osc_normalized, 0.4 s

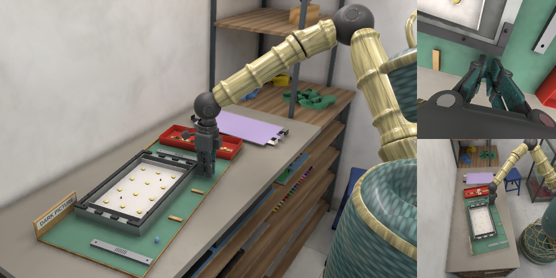R 704 -206 39, 0 1 -100, 22 -98 -1, 11. Camera 29 712 741, 52 -72 -46, -80 -59 1

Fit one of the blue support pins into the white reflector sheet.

[0.000, 0.002, 0.032, 0.000, 0.000, 0.000, 1.00]
